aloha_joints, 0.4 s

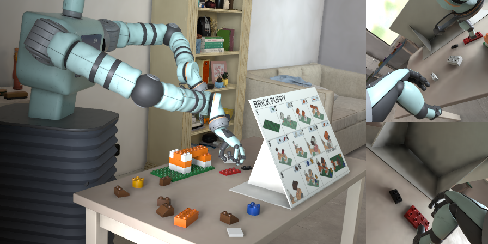R joints 76 15 -73 62 69 -109 142, 595 -42 28, -1 -1 -100, 74 -67 0, 27, tips 13 12 91, 13 67 91, 5 36 63. L joints 83 70 -93 121 56 -66 104, 500 202 101, 0 0 -100, -100 9 0, 46, tips 12 -10 104, 17 -68 105, 3 -68 105. Torso joints 216. Base. Camera 658 -1454 467, -15 96 -22, 99 17 5
[1.452, 1.224, -1.619, 2.105, 0.985, -1.146, 1.811, 0.57, 0.012, -0.010, 0.104, 0.017, -0.068, 0.105, 0.003, -0.068, 0.105, 1.321, 0.262, -1.269, 1.081, 1.196, -1.906, 2.483, 0.34, 0.013, 0.012, 0.091, 0.013, 0.067, 0.091, 0.005, 0.036, 0.063, 0.216, 0.000, 0.000, 0.000]

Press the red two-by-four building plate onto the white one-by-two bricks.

[1.452, 1.224, -1.619, 2.105, 0.985, -1.146, 1.811, 0.57, 0.012, -0.010, 0.104, 0.017, -0.068, 0.105, 0.003, -0.069, 0.105, 1.292, 0.226, -1.296, 1.009, 1.125, -1.816, 2.454, 0.34, 0.013, 0.012, 0.090, 0.013, 0.067, 0.091, 0.006, 0.036, 0.063, 0.216, 0.000, 0.000, 0.000]
